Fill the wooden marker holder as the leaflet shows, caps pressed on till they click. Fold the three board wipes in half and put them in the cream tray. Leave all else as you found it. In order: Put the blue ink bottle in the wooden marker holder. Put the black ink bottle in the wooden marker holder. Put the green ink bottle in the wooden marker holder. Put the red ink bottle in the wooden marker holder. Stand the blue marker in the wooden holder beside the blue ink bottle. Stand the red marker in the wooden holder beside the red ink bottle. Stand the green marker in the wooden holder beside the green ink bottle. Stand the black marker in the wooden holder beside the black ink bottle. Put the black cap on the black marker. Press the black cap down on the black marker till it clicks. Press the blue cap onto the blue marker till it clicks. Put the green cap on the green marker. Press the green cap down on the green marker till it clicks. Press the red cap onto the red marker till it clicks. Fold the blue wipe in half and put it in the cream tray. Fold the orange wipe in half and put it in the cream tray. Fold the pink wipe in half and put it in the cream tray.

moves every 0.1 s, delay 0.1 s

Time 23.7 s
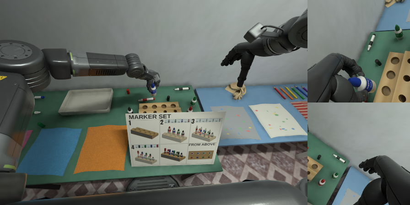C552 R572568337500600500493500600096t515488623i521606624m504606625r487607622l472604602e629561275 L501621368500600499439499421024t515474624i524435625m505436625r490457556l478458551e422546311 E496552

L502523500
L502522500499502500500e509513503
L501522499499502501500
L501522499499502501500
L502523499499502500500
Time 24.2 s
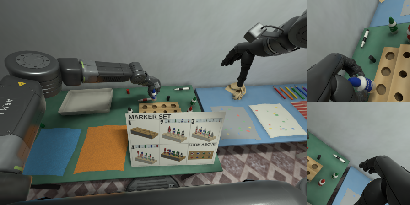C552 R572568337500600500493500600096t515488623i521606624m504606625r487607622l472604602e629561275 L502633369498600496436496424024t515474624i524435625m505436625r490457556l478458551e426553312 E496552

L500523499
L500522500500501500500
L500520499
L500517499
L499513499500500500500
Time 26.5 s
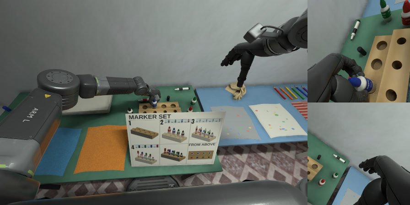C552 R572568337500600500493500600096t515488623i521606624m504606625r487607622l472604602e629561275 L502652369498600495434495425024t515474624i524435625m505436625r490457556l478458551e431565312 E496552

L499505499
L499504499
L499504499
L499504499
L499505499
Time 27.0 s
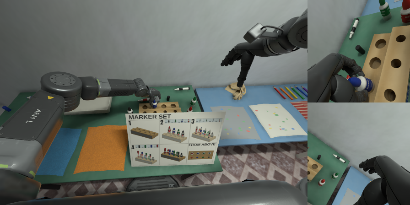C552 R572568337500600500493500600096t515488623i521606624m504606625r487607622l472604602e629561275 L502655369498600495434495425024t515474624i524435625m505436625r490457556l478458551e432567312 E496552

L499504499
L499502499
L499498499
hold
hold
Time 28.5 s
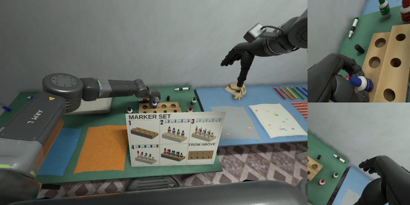C552 R572568337500600500493500600096t515488623i521606624m504606625r487607622l472604602e629561275 L502655369498600495434495425030t515477625i524432625m505434625r490457556l478458551e432568312 E496552

Lt500503500r500501504l501502503
Li499496500m501495500r500503505l501502506
Lr500501506
Lm501499500r500500504
Lr500500504l500500502
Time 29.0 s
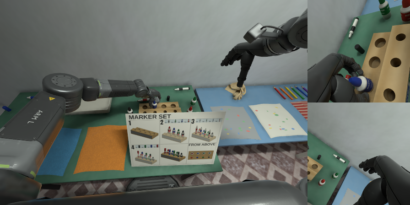C552 R572568337500600500493500600096t515488623i521606624m504606625r487607622l472604602e629561275 L502655369498600495434495425039t515481625i523426625m506427625r490460563l479460557e432568312 E496552

Lr500500502l500500502
Lr500500502
Lr500500502
hold
L499496499
L499493499
L499485499
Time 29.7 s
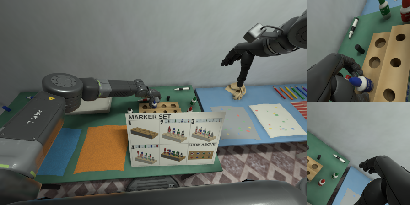C552 R572568337500600500493500600096t515488623i521606624m504606625r487607622l472604602e629561275 L502655369498600495434495425039t515481625i523426625m506427625r490460566l479460559e432567312 E496552

L499478499
L499470499
L500466498
L498465498e494477502
L495467498500499500500
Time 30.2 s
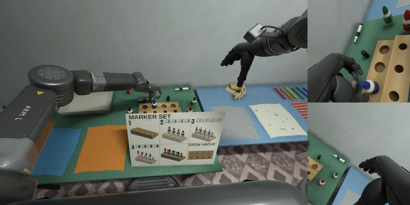C552 R572568337500600500493500600096t515488623i521606624m504606625r487607622l472604602e629561275 L502641369498600495434495425039t515481625i523426625m506427625r490460566l479460559e428558312 E496552

L488475495500496500500
L480484492500492500500
L471492489501488500500
L467496488501487500500
L466498488501486500500
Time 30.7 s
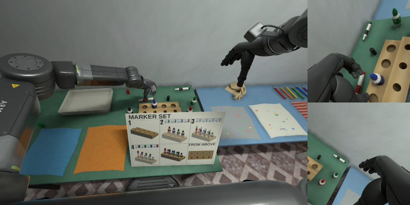C552 R572568337500600500493500600096t515488623i521606624m504606625r487607622l472604602e629561275 L492633365499600496445496416039t515481625i523426625m506427625r490460566l479460559e418551310 E496552

L465500488501486500500e473497490
L466500487502486500500e474498489
L466499487502486500500
L466499487501486500500
L466499488501486500500
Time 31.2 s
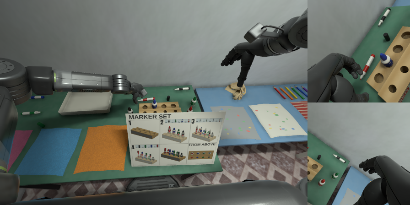C552 R572568337500600500493500600096t515488623i521606624m504606625r487607622l472604602e629561275 L476633360500600499467498406039t515481625i523426625m506427625r490460566l479460559e404551304 E496552

L468500488501487500500
L472499489501488500500
L479498492501491500500
L486499495500494500500e493498495
L492500497
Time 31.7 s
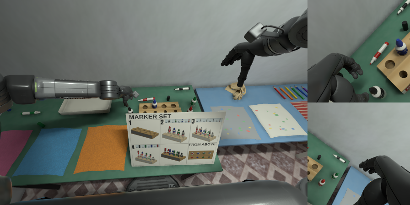C552 R572568338500600500493500600096t515488623i521606624m504606625r487607622l472604602e630561275 L464633356500600500484500401039t515481625i523426625m506427625r490460566l479460559e396552298 E496552

hold
hold
hold
L500500499t500496500i500503500m500503500
L500502499t500494499i500502500m500502500r500500499
L500507499t500497500r499500500
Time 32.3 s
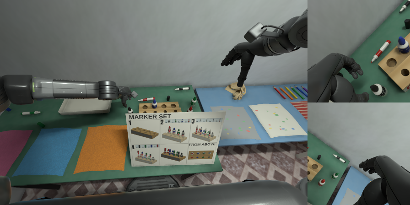C552 R572568338500600500493500600096t515488623i521606624m504606625r487607622l472604602e630561275 L464634356500600500485499401034t515478624i523428625m506429625r490460566l479460559e396552298 E496552

L499510499t500496499i500501500m500501500r500500499
L499513498t501492498i500504499m500504499r500500498l500500499
L499514498t500499500i500501500m500501500r501500500l500500501
L500515499t500503500r500500501
L500516499501500500500t499505502
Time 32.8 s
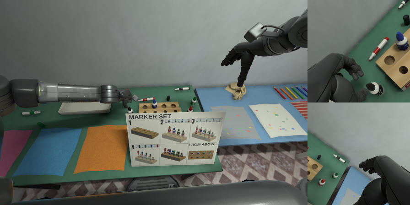C552 R572568338500600500493500600096t515488623i521606624m504606625r487607622l472604602e630561275 L464641356500600499485499401028t515474624i523430625m506430625r490460566l478461559e397557299 E496552

L500516499t500503501
L499516499e503509501
L500513499e504506502
L500512498
L500509498
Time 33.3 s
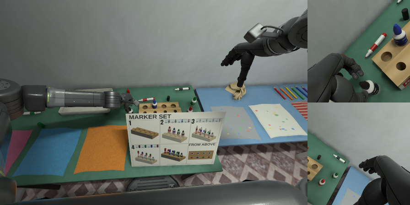C552 R572568338500600500493500600096t515488623i521606624m504606625r487607622l472604602e630561275 L464648356500600500485500401032t515477625i523430625m506430625r490460566l478460560e398561299 E496552

L499505499
hold
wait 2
Lt500496500i500502500m500502500
Lt500494500i500504500m500504500
Lt500494500i500504500m500504500
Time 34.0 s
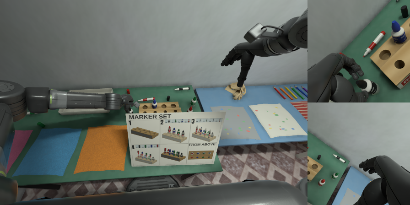C552 R572568338500600500493500600096t515488623i521606624m504606625r487607622l472604602e630561275 L464650356500600500485500401029t515475625i523430625m506431625r490460566l478460560e399562299 E496552

Lt500494500i500504500m500504500
Lt500495500i500504500m500504500
Lt500495500i500504500m500504500
Lt500495500i500505500m500504500
Lt500495500i500505500m500504500
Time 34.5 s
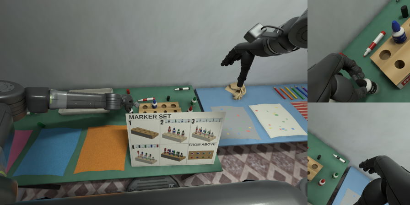C552 R572568338500600500493500600096t515488623i521606624m504606625r487607622l472604602e630561275 L464650356500600500485500401015t515467625i523437625m506437625r490460566l478460560e399562299 E496552

Lt500500499i501500500m500502500
Lt500492497i500502499m500502499r500500499l501500499
Lt501485495i499505498m500505498r500500497l501500497
Lt502481493i498508497m499507496
Lt502483494r500500497
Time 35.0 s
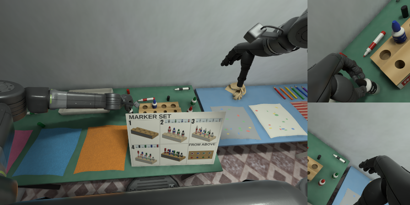C552 R572568338500600500493500600096t515488623i521606624m504606625r487607622l472604602e630561275 L464650356500600500485500401012t515465624i524438625m507438625r490460564l479460558e399562299 E496552

Li498509497m499508496r500500497l500500498
Lm500508497l501500498
Lr500500497l501500498
Lr500500497l500499498
hold
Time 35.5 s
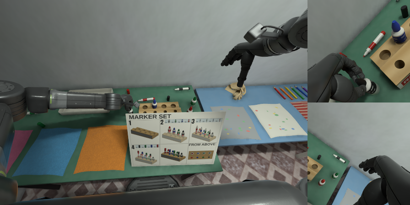C552 R572568338500600500493500600096t515488623i521606624m504606625r487607622l472604602e630561275 L464650356500600500485500401011t515464624i523438625m506438625r490460561l479460555e399562299 E496552

L499497499r500499497l500500498
L499494499t501485495l500499498
L499486500
L499478500
L499470500r499499499l500499498
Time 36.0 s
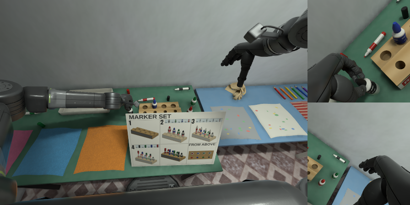C552 R572568337500600500493500600096t515488623i521606624m504606625r487607622l472604602e630561275 L464647356500600500485500401011t515464624i523438625m506439625r490459557l478459552e398560299 E496552

L500464500e496477499
L500461500e495474498
L499460501r500498499e496475497
L500461501e495476496
L502462501e499477498
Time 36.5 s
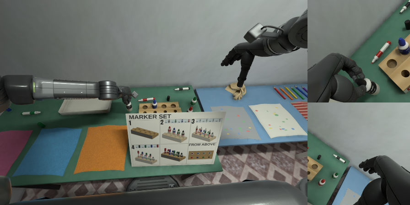C552 R572568337500600500493500600096t515488623i521606624m504606625r487607622l472604602e630561275 L464630356500600500485500401011t515464624i523438625m506439625r490458556l478458550e395549298 E496552

L506467501500501500500e502481500
L512474502500503500500e506485503
L520482503500505500500e513489508
L528489505500507500500
L533494506500508500500
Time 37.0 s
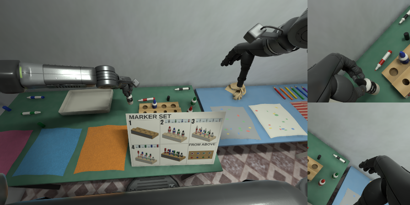C552 R572568338500600500493500600096t515488623i521606624m504606625r487607622l472604602e630561275 L470617358500600500480500402011t515464624i523438625m506439625r490457556l478458550e399542300 E496552

L536497506500509499500
L537499506501509499500
L537499506501509499500e529500515
L537498506501509500500e529501514
L536498506501508500500e530501513
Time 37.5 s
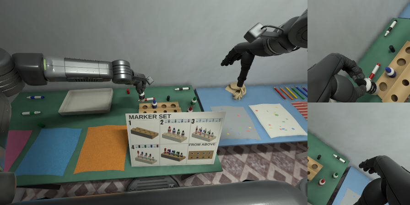C552 R572568337500600500493500600096t515488623i521606624m504606625r487607622l472604602e629561275 L488616361500600500466501406011t515464624i523438625m506439625r490457556l478458550e412542307 E496552

L537499506501508500500e530504512
L537499506500509499500e531503511
L536499506500509499500
L536498506501509499500
L537498506501509499500
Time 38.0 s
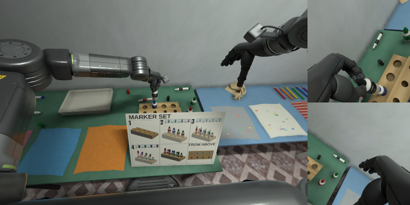C552 R572568337500600500493500600096t515488623i521606624m504606625r487607622l472604602e629561275 L506616365500600500452501412011t515464624i523438625m506439625r490457556l478458550e426544312 E496552

L537498506501509499500
L536499506501509500500e533507505
L536499506501509500500e535506504
L534501506501508499500e534509503
L530505505501507499500e529514502
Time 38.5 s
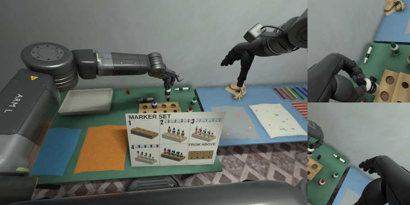C552 R572569337500600500493500600096t515488623i521606624m504606625r487607622l472604602e629561275 L525616368501600501439501421011t515464624i523438625m506439625r490457556l478458550e442548314 E496552

L522514503500505500500t500485495e524523500
L515520502500503500500e516529498
L507528500501502499500e509536498
L502534500501501499500e506540496
L500535499e505540494
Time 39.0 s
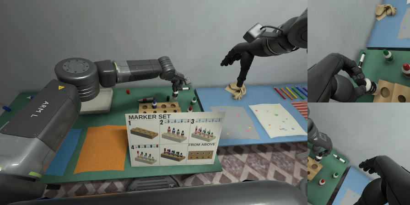C552 R572568337500600500493500600096t515488623i521606624m504606625r487607622l472604602e629561275 L534626370501600501434502425011t515464624i523439625m506439625r490457556l478458550e449562314 E496552

L499531499e506535493
L499525499e505528493
L499516499e505519495
L499509499e503512496
hold
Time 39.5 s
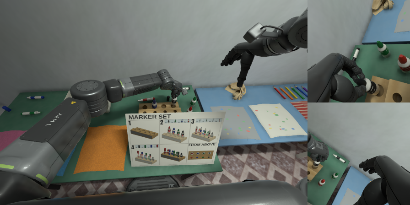C552 R572568337500600500493500600096t515488623i521606624m504606625r487607622l472604602e629561275 L534639370502600501434502425011t515464624i523439625m506439625r490457556l478458550e451575311 E496552

hold
L499498499
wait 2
L499499499
L499500498
L499501497
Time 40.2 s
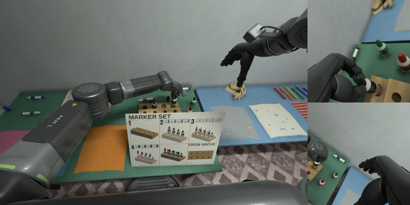C552 R572569337500600500493500600096t515488623i521606624m504606625r487607622l472604602e629561275 L534640370502600502434502425011t515464624i523439625m506439625r490457556l478458550e451575311 E496552

L499502497
L499503498
L499504498
L500505498
L499505498e502508497
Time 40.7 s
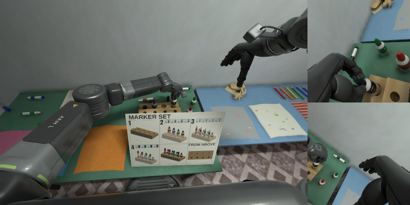C552 R572569337500600500493500600096t515488623i521606624m504606625r487607622l472604602e629561275 L534642370502600502434502425011t515464624i523439625m506439625r490457556l478458550e451577310 E496552

L499505498e503510497
L499505498e502510496
L499505499
L500505499
L499504499
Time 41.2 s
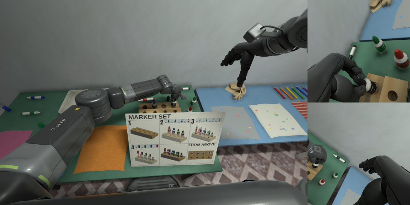C552 R572568337500600500493500600096t515488623i521606624m504606625r487607622l472604602e629561275 L534645369502600501434502425011t515464624i523439625m506439625r490457556l478458550e452580309 E496552

L499505499
L499505499
L499505499
L499504498
L499503499
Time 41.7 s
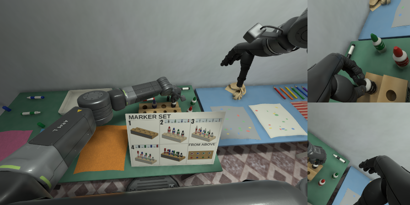C552 R572568337500600500493500600096t515488623i521606624m504606625r487607622l472604602e629561275 L534648369502600502434502425011t515464624i523439625m506439625r490457556l478458550e453582308 E496552

L499498499
hold
hold
L499499499
hold
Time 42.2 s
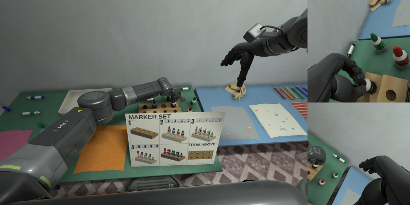C552 R572569337500600500493500600096t515488623i521606624m504606625r487607622l472604602e629561275 L534648369502600502434502425011t515465624i523439625m506439625r490457556l478458550e453582308 E496552

hold
Lt501486495
Lt501493498i500504499m500504498
Lt500501500i500499500m500499500
hold
Lt500501500i500498500m500498500
Lt500502500i500498500m500498500
Lt500503500i500496500m500496500
Lt500511500i500491500m500491500r500501502l500501501
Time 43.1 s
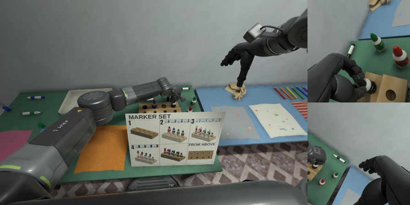C552 R572568337500600500493500600096t515488623i521606624m504606625r487607622l472604602e629561275 L534648369502600502434502425016t515467624i524436625m506436625r490457556l478458550e453582308 E496552

Li500493500m500493500r500502506l501502505
Li500496500r500502505l501503505
Lr500503504l501502506
Lr500501505l500500503
Ll500500503
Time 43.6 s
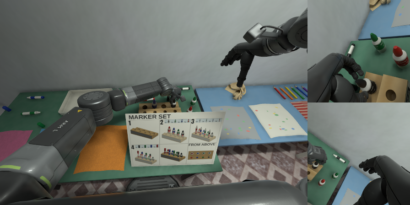C552 R572568337500600500493500600096t515488623i521606624m504606625r487607622l472604602e629561275 L534648369502600502434502425034t515478624i524429625m506429625r490460562l479461556e453582308 E496552

hold
Lr500500502l500500502
Lr500500501
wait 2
L499495499
L499489499
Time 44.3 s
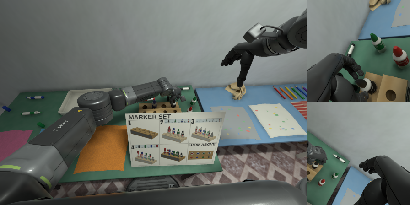C552 R572568337500600500493500600096t515488623i521606624m504606625r487607622l472604602e629561275 L534648369502600502434502425034t515478624i524429625m506429625r490460566l478460559e453582308 E496552

L499479499
L499471499
L498465499
L495462499
L486468499500501500500
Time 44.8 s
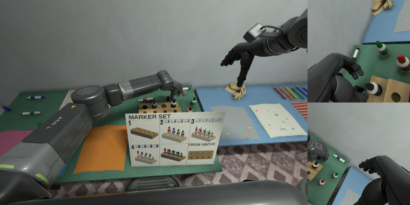C552 R572568337500600500493500600096t515488623i521606624m504606625r487607622l472604602e629561275 L533635369502600502434502425034t515478624i524429625m506429625r490460566l478460559e448576311 E496552

L476476499500502500500e476486505
L465486499500503501500
L459492499499504500500
L456495499499504500500
L456495499499504500500
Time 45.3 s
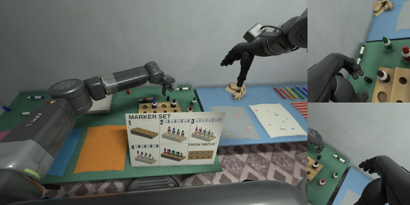C552 R572568337500600500493500600096t515488623i521606624m504606625r487607622l472604602e629561275 L517628370501600501430502428034t515478624i524429625m506429625r490460566l478460559e432572311 E496552

L457495499500504500500
L457494499500504500500
L457495499500504500500e467494491
L457495499499504501500
L456495500499503501500
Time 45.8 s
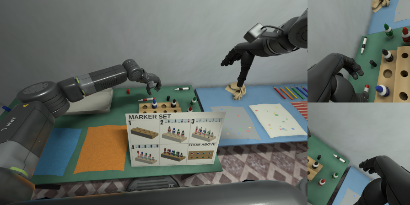C552 R572569337500600500493500600096t515488623i521606624m504606625r487607622l472604602e629561275 L497626370501600501426502433034t515478624i524429625m506429625r490460566l478460559e415570307 E496552

L456495499499503500500
L456495499500504500500
L456495499500504500500
L457495499500504500500
L457495499499504500500
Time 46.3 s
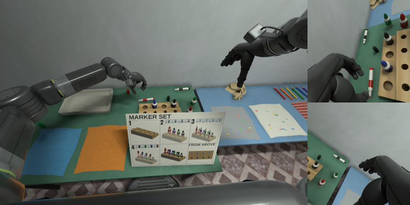C552 R572569337500600500493500600096t515488623i521606624m504606625r487607622l472604602e630561275 L476624370501600501422501438034t515478624i524429625m506429625r490460566l478460559e402570300 E496552

L457495499499504500500e479495487
L456495499500504501500
L456494499500503501500
L457494499500503500500
L457495499499504500500
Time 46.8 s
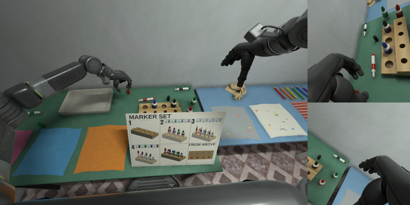C552 R572568337500600500493500600096t515488623i521606624m504606625r487607622l472604602e630561275 L455621370500600500418500443034t515478624i524429625m506429625r490460566l478460559e392568293 E496552

L457496500500504500500
L460496500500503500500
L466496499500503500500
L475496499
L484497499
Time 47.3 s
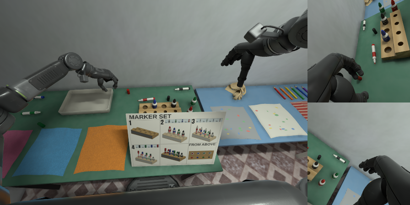C552 R572568337500600500493500600096t515488623i521606624m504606625r487607622l472604602e630561275 L438620370500600500415501447034t515478624i524429625m506429625r490460566l478460559e387568288 E496552

hold
L498499499
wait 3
R498500498500500501500
R495501497499500503500
R492502496497500506500
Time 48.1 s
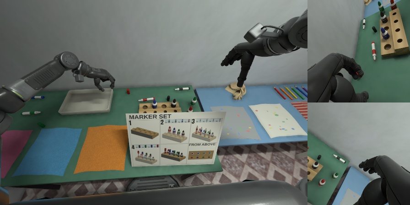C552 R572569337499600500493500600096t515488623i521606624m504606625r487607622l472604602e630561275 L436620370500600500415500447034t515478624i524429625m506429625r490460566l478460559e387568288 E496552

R488502496495501509500
R485503495494502512500e501502499
R482503493493502515500e502500496 Le500496501
R479503491491502518500e502500495
R476502490489503520500e502502496
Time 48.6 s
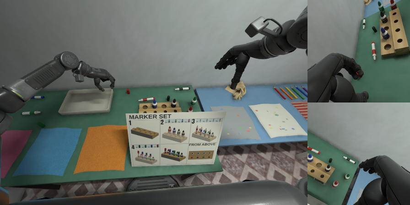C552 R564570335480598491495508599096t515488623i521606624m504606625r487607622l472604602e630562274 L436620370500600500415500447034t515478624i524429625m506429625r490460566l478460559e387567288 E496552

R474501488487504523500e501502496
R472497487484506525500e501504497
R471492487481507528500e501504497 L499498499500501500500
R470488487479509530500e501503496
R471484488476510531500e501503496 L500499499
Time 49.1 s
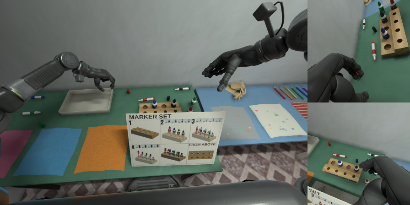C552 R549568329442576471495532595096t515488623i521606624m504606625r487607622l472604602e631563273 L436620370500600500415500448034t515478624i524429625m506429625r490460566l478460559e387568288 E496552

R473478489472511532500e502503495
R476473492469513534500e501503495
R481468496465514535500e502503493
R486463502462515536500e502503493
R493460509458515537500e501503495
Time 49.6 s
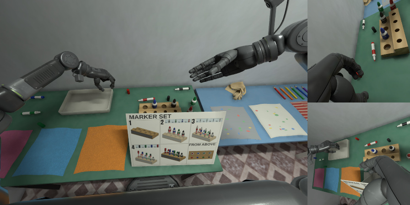C552 R536554325408514464484570569096t515488623i521606624m504606625r487607622l472604602e632565270 L436620370500600500415500448034t515478624i524429625m506429625r490460566l478460559e387568288 E496552

R500460516455515537500e502505493
R508461524451515538500e502504493
R516464531448514538500e502503493
R523470538447514539500e502502493
R529478544447513539500e502501494
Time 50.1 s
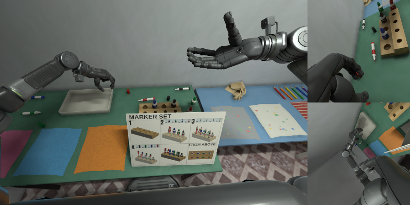C552 R540533338419442509443581512096t515488623i521606624m504606625r487607622l472604602e632566266 L436620370500600500415500448034t515478624i524429625m506429625r490460566l478460559e387568288 E496552

R534487547448513540500e502500494
R536497549450515539500e502500494
R531506546457518533500e501498497
R520513539468520522500e500495502
R507518528479522509500e499493506
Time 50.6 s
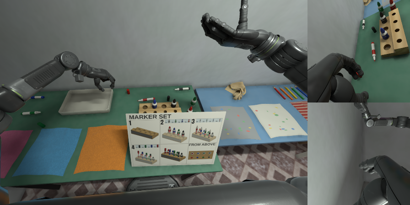C552 R557531364472442576405527486096t515488623i521606624m504606625r487607622l472604602e633565265 L436620370500600500415500448034t515478624i524429625m506429625r490460566l478460559e386568288 E496552

R497519519486521498500
R494521514486518493500
R497523513482514495500e498485511
R502527514476511501500e497485512
R506533515470510508500e496486513
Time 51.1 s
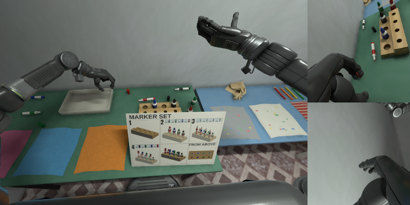C552 R559542375499468595404527508096t515488623i521606624m504606625r487607622l472604602e632560269 L436620370500600500415500448034t515478624i524429625m506429625r490460566l478460559e387568288 E496552

R509536514466510514500e497485511
R511537510463511518500e496483512
R511537504462512520500e496483511
R510536499462513520500e497484510
R510531494463514519500e495484508
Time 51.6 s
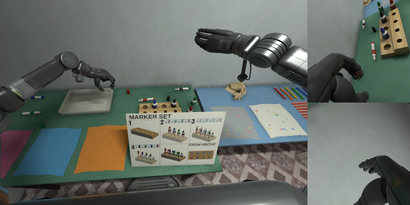C552 R565563380517529594401507515096t515488623i521606624m504606625r487607622l472604602e631552274 L436620370500600500415500448034t515478624i524429625m506429625r490460566l478460559e387567288 E496552

R510528490464515519500e496483507
R509524486467515518500e496484506
R509519484469515517500e498484502
R508514482471515515500e498486502
R507509482473514514500e497487503
